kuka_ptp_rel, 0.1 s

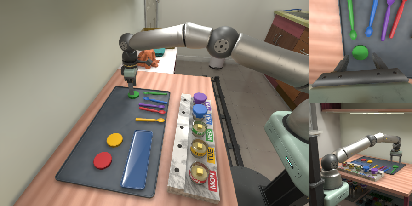R joints 17 70 4 34 -4 77 -19, 741 -195 52, 0 0 -100, -8 100 0, 72. Torso joints 475. Base. Camera 550 442 491, 10 -77 -63, -99 -13 1

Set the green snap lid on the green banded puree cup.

PTP_REL {A1 -0.01, A2 0.04, A3 0.00, A4 0.04, A5 0.00, A6 -0.09, A7 0.02}
